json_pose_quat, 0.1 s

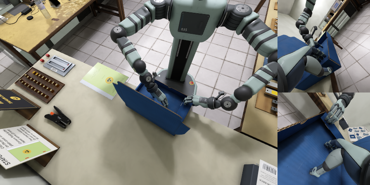R 508 -70 813, 3 1 -100, 35 93 2, 81, tips 13 -8 102, 17 89 104, 4 90 105, -10 90 102. L 483 106 837, -1 -34 -94, 7 94 -34, 37, tips 12 -18 104, 17 -66 105, 3 -69 104, -11 -67 102. Base. Camera 887 -30 1606, -44 -21 -87, -31 95 -6
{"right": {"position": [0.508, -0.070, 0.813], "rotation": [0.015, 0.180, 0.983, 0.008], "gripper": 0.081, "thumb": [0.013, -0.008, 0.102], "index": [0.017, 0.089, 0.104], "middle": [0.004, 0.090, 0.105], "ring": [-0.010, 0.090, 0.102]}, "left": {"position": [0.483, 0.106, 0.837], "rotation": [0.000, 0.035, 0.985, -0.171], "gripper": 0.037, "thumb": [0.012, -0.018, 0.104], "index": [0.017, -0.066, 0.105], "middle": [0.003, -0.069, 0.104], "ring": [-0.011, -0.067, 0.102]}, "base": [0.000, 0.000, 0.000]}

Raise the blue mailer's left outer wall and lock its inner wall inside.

{"right": {"position": [0.502, -0.077, 0.791], "rotation": [-0.002, 0.180, 0.983, -0.022], "gripper": 0.070, "thumb": [0.014, -0.006, 0.103], "middle": [0.004, 0.072, 0.109]}, "left": {"position": [0.482, 0.105, 0.831], "rotation": [-0.004, 0.052, 0.988, -0.142], "gripper": 0.021, "thumb": [0.013, -0.022, 0.104], "index": [0.017, -0.063, 0.105], "middle": [0.003, -0.066, 0.105], "ring": [-0.011, -0.065, 0.102]}}
